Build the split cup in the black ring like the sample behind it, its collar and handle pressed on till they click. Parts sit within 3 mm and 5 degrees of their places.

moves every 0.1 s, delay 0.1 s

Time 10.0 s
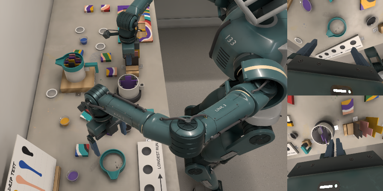C553 R481736481500600500496500600013e522677544 L465734380511598481572505569110e519666348

R504506546
R502511536
R502521522
R501526510
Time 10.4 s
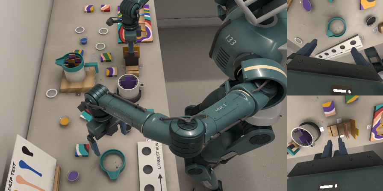C553 R483739500500600500496500600020e531678558 L465734380511598481572505569110e519667348

R500525503
R499520500
R500512499
hold
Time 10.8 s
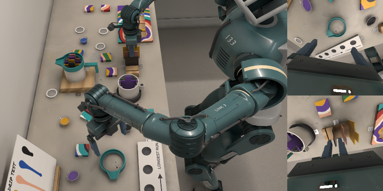C553 R483749503500600500495500600020e532683559 L465734380511598481572505569110e519667348

R500500500
hold
R500500500500500500480
hold
hold
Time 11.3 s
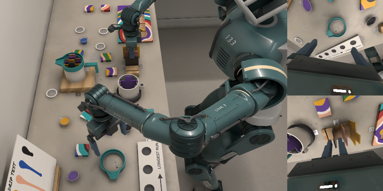C553 R483750503500600500496500600020e532683559 L465734380511598481572505569110e519667348

hold
hold
hold
R500498501
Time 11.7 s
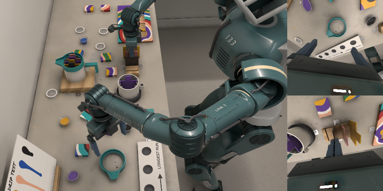C553 R483750502500600499495501600002e532683559 L465734380511598481572505569110e519667348

R500489501
R500478501
R499466501
R500457500
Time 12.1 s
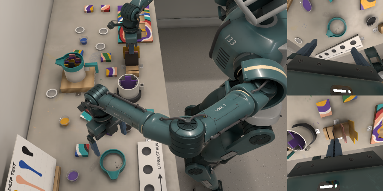C553 R483744503500600500496500600002e532681559 L465734380511598481572505569110e519667348

R500452497e500477498
R500453492e498475494
R499464477
R498478463
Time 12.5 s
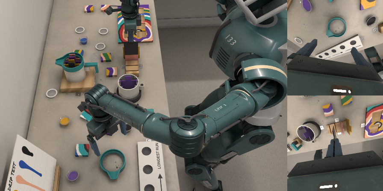C553 R483724500500600500496500600002e532672559 L466734380511598481572505569110e519667348

R498490453
R497496450
R498500449
R498501451
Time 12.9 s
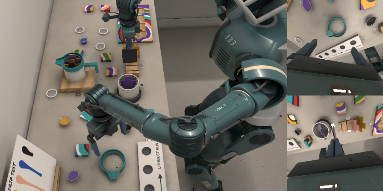C553 R481720480500600501496499600002e524669545 L465734380511598481572505569110e519667348

R498501454
R497500458
R498500468
R499500478
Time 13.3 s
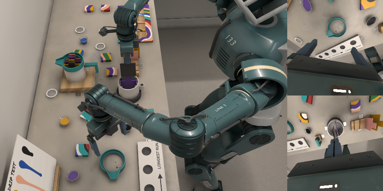C553 R480720461500600501496499600002e517669529 L465734380511598481572505569110e519667348

R500500490
R500500497
hold
hold
R500509501
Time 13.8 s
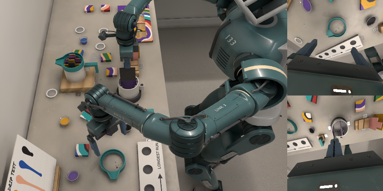C553 R480720457500600500496500600002e516669524 L465734380511598481572505569110e519667348

R500518501
R500521501
R499518500
R500517500500501500500
